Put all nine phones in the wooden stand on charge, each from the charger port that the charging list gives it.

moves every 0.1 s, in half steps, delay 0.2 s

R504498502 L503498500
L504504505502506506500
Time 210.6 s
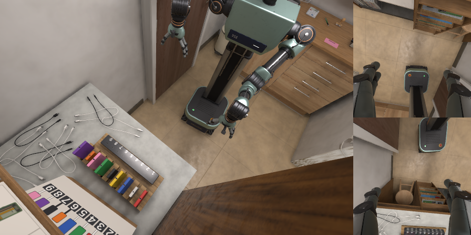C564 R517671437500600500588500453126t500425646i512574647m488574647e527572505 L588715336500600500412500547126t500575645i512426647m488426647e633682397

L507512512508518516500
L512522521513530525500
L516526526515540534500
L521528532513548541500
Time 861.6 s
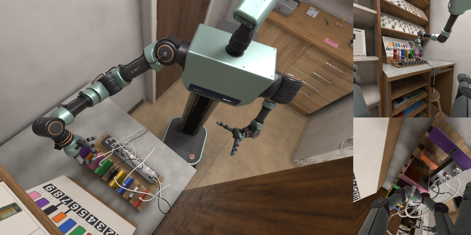C564 R429699287536590474500528596048t500490646i512604628m488508646e443670369 L597726327406480472470505595126t500596632i512397628m488397628e666673388

Rt500510494
Rt500511493m500485492
hold
hold
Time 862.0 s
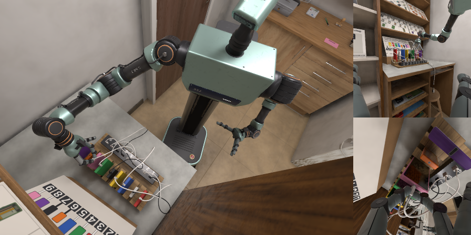C564 R429699287536590474500528596047t500490645i512604628m488505645e443670369 L597726327406480472470505595126t500596632i512397628m488397628e666673388

hold
hold
hold
R503494503
hold
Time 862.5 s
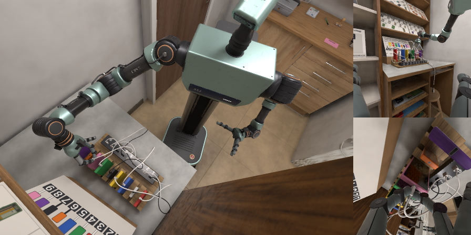C564 R429699287536590474500528596047t500490644i512604628m488505645e443670369 L597726327406480472470505595126t500596632i512397628m488397628e666673388

hold
Rt500501501m500499499
Rt500504501m500489493
Rt500508499
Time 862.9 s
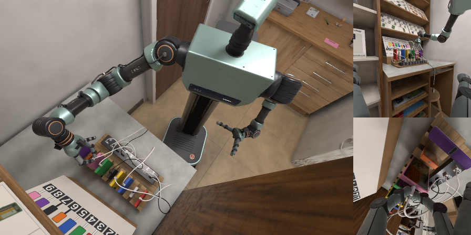C564 R429699287536590474500528596047t500490644i512604628m488505645e443670369 L597726327406480472470505595126t500596632i512397628m488397628e666673388

Rt500512496
R501496502t500515493
Rt500513493
Rt500510494m500488494
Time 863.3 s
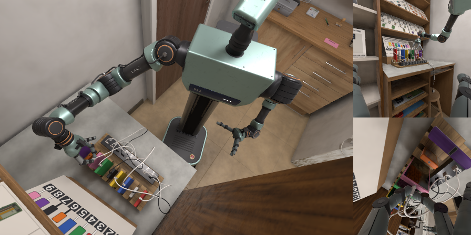C564 R429699287536590474500528596046t500491646i512604628m488506645e443670369 L597726327406480472470505595126t500596632i512397628m488397628e666673388

Rt500508494
hold
hold
hold
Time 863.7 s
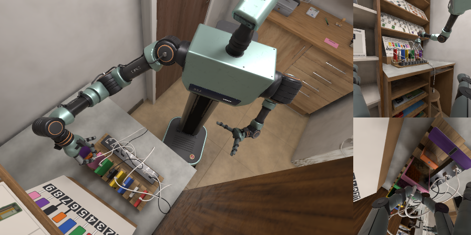C564 R429699287536590474500528596046t500492645i512604628m488507645e443670369 L597726327406480472470505595126t500596632i512397628m488397628e666673388

R501496502497500497500
R500496503496500493500
R498498504496500493500
R500498503495500494500
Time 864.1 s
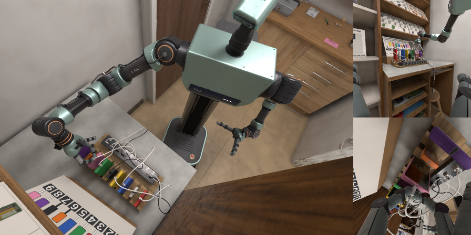C564 R429699287537589473500529596046t500492644i512604628m488507645e443670369 L597726327406480472470505595126t500596632i512397628m488397628e666673388

R501498504495500494500
R501496504495500494500
R500496503495500494500
R500498503495500494500
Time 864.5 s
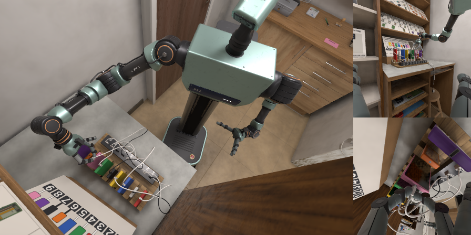C564 R428699287542586470502532595046t500492644i512604628m488507645e442669371 L597726327406480472470505595126t500596632i512397628m488397628e666673388

R500498503495500494500
R500498503495500494500
R501496502494500492500
R500496503494500492500
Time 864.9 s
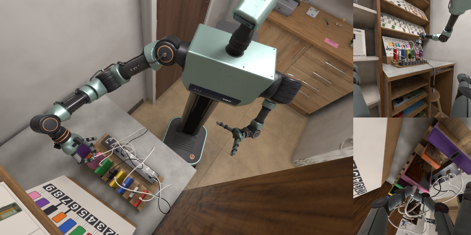C564 R428699287546583467503535594046t500492644i512604628m488507645e441668373 L597726327406480472470505595126t500596632i512397628m488397628e666673388

R501498504495500494500
R501498504495500494500
hold
hold
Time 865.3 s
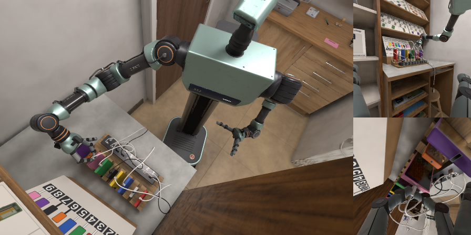C564 R428699288550579464505539592046t500492644i512604628m488507645e441668374 L597726327406480472470505595126t500596632i512397628m488397628e666673388

R503496500
hold
hold
hold
R500496503
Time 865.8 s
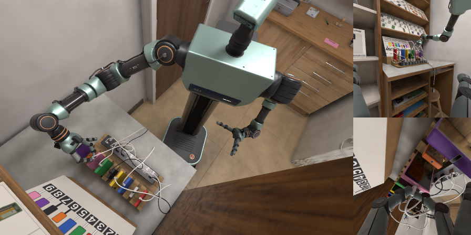C564 R428699288551578463506539592046t500492644i512604628m488507645e441668374 L597726327406480472470505595126t500596632i512397628m488397628e666673388

R500498503
R500500503
R501502502
R501502502
R501504502
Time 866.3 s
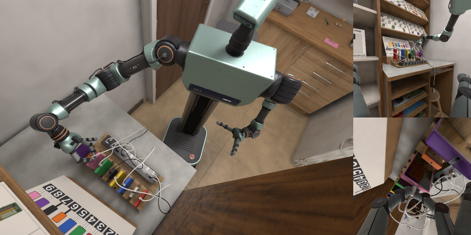C564 R427699288551578463506540592046t500492644i512604628m488507644e441668374 L597726327406480472470505595126t500596632i512397628m488397628e666673388

R501506502
R503508503
R503508503
R501510502
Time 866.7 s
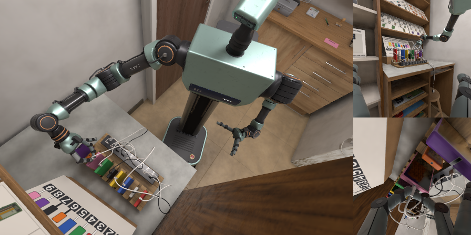C564 R427700288551578463506540591046t500491644i512604628m488506644e441668374 L597726327406480472470505595126t500596632i512397628m488397628e666673388

R501512502
R500512503
R500510503
hold
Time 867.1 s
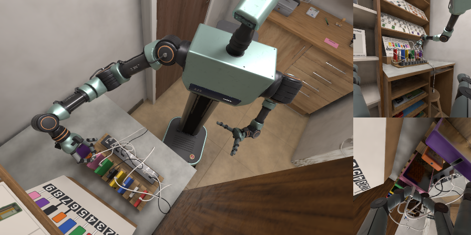C564 R428701288551577463506540591047t500491644i512604628m488505644e441668374 L597726327406480472470505595126t500596632i512397628m488397628e666673388

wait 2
R500504503
R500498503
R501498502
hold
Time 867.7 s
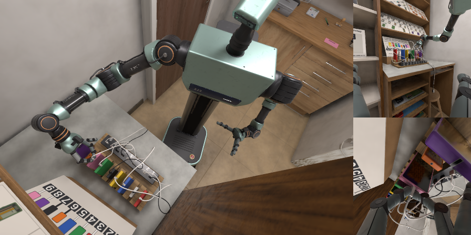C564 R427701288551577463506540591047t500490644i512604628m488505644e441668374 L597726327406480472470505595126t500596632i512397628m488397628e666673388

hold
Rt500496500m500509501
Rt500493500m500509499
Rt500491500
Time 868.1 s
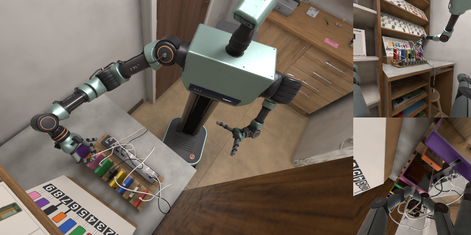C564 R427700288551578463506540592047t500491644i512604628m488505644e441668374 L597726327406480472470505595126t500596632i512397628m488397628e666673388

Rt500492500m500510500
Rt500500501m500511502
Rt500504501m500508503
hold
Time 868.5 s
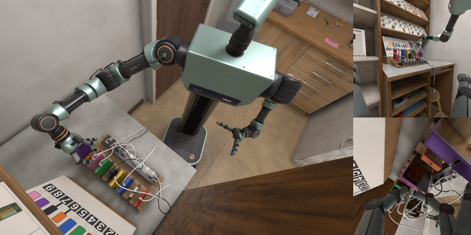C564 R427701288551578463506539592058t500483644i512604628m488514643e441668374 L597726327406480472470505595126t500596632i512397628m488397628e666673388

R501498502m500506504
Rm500507504
Rm500509504
Rm500512503
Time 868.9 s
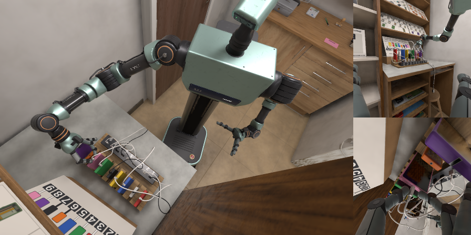C564 R427700288551578463506540592059t500485645i512604628m488520645e441668374 L597726327406480472471505595126t500596632i512397628m488397628e666673388

Rm500514503
Rm500516502
Rm500516501
Rm500516501
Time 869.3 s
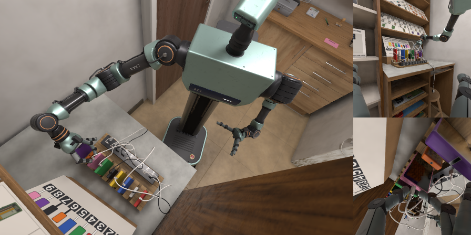C564 R427700288551578463506540592060t500486645i512604628m488522647e441668374 L597726327406480472470505595126t500596632i512397628m488397628e666673388

Rm500514501
Rm500512502
Rm500509503
Rm500504503
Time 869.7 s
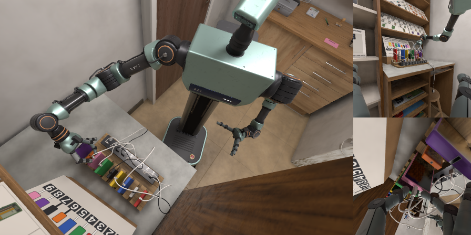C564 R427699288551578463506540592062t500486645i512604628m488525646e441668374 L597726327406480472470505595126t500596632i512397628m488397628e666673388

R501504502m500500503
R494488505m500499503
R483464511500500500500
R477436516m500499500
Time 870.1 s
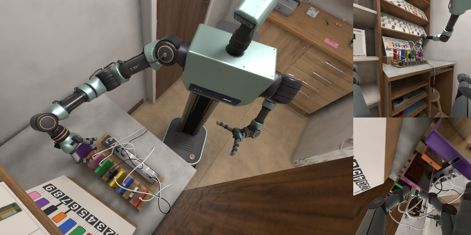C564 R427700288551578463506539592060t500486645i512604628m488522646e441668374 L597726327406480472470505595126t500596632i512397628m488397628e666673388

R478414521498496501500m500499499
R503416532496484511500m500499498
R531424544493468519500
R561454551493458519500
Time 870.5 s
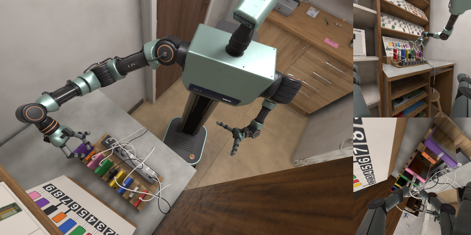C564 R423685292551578464503540592060t500486645i512604628m488523648e437662375 L597726327406480472470505595126t500596632i512397628m488397628e666673388

R581478550496454517500
R591498544498454510500
R593508540500458503500
R596514540502464496500
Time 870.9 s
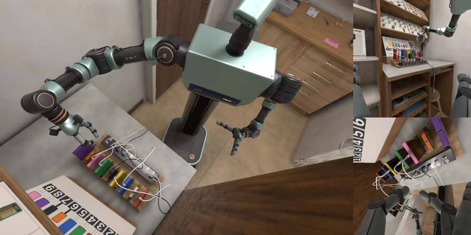C564 R434677301549584475473542587060t500486645i512604628m488522647e433653386 L597726327406480472471505595126t500596632i512397628m488397628e666673388

R593518540504470492500
R591520541504472489500
R589522541503474485500
R589530541503474482500
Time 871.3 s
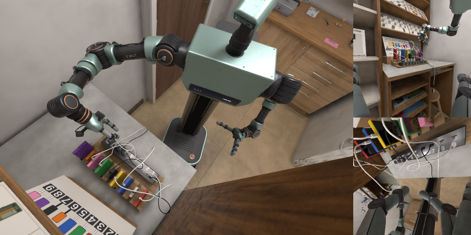C564 R454680310554583489451542577060t500486645i512604628m488522647e433651392 L597726327406480472470505595126t500596632i512397628m488397628e666673388

R586536541500474482500
R580544540496472483500
R573554538490470482500
R568564535483470483500
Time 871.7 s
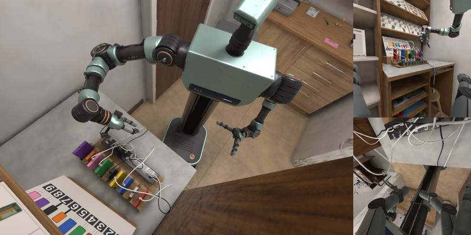C564 R476688320566575504441548565060t500486645i512604628m488522647e435656396 L597726327406480472470505595126t500596632i512397628m488397628e666673388

R561572533479468484500
R554578531477470488500
R549582527477474491500
R541586528482482494500
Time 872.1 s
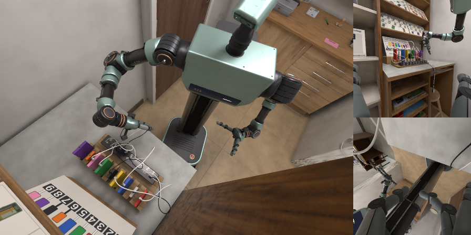C564 R490702328573568511435563542060t500486645i512604628m488522647e445671400 L597726327406480472470505595126t500596632i512397628m488397628e666673388

R530584527490490498500
R520574525
R511552517
R504530507
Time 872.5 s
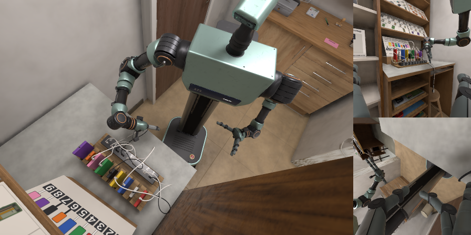C564 R498721334575565512434570527060t500486645i512604628m488522647e460684405 L597726327406480472470505595126t500596632i512397628m488397628e666673388

R501512502
hold
hold
hold
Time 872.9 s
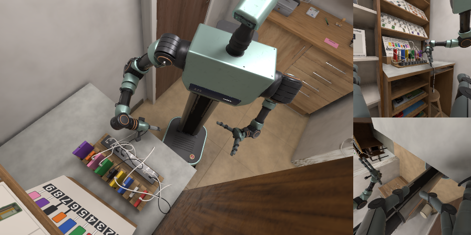C564 R499727335574566512434570527060t500486645i512604628m488522647e465687407 L597726327406480472470505595126t500596632i512397628m488397628e666673388

hold
hold
R499502498
hold
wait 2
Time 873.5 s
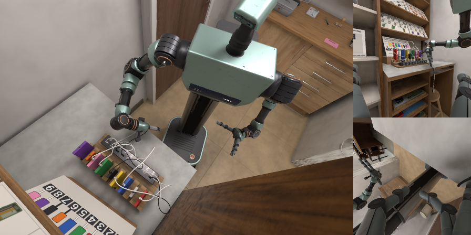C564 R499727335574566512434570527060t500486645i512604628m488522647e465687407 L597726327406480472470505595126t500596632i512397628m488397628e666673388

R485498513
R469498526
R463498531
R462500532
R461500535
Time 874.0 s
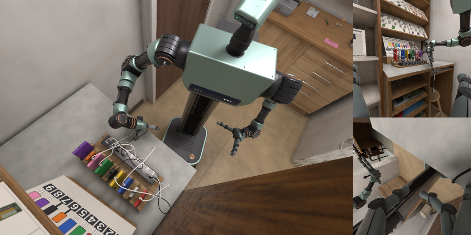C564 R496727338574566512433569527060t500486645i512604628m488522647e460682409 L597726327406480472470505595126t500596632i512397628m488397628e666673388

R463500533
R463498533
R463498531
R463500531
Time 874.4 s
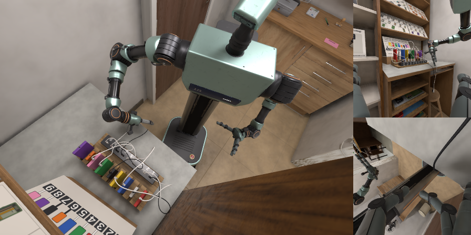C564 R487727345574566512433570527060t500486645i512604628m488522647e449667414 L597726327406480472471505595126t500596632i512397628m488397628e666673388

R469500526
R483498514
R495498504
hold
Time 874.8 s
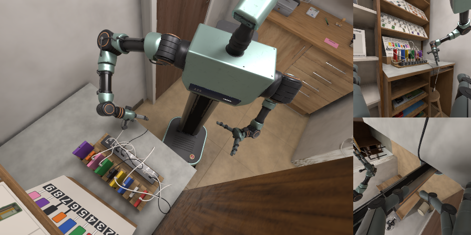C564 R479727351574566512434570527060t500486645i512604628m488522647e439650414 L597726327406480472470505595126t500596632i512397628m488397628e666673388

hold
hold
hold
R503500500
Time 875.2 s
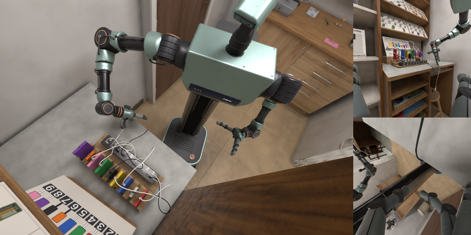C564 R479727352574566512434570527060t500486645i512604628m488522647e438649413 L597726327406480472470505595126t500596632i512397628m488397628e666673388

hold
R503498500
hold
hold
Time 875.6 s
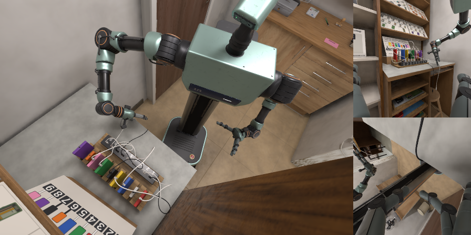C564 R479727352574566512434570527060t500486645i512604628m488522647e438649413 L597726327406480472470505595126t500596632i512397628m488397628e666673388

hold
hold
hold
hold
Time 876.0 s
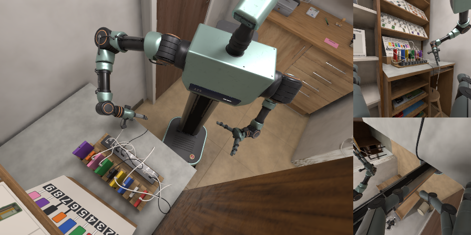C564 R479727352574566512434570527060t500486645i512604628m488522647e438649413 L597726327406480472470505595126t500596632i512397628m488397628e666673388

hold
hold
hold
hold
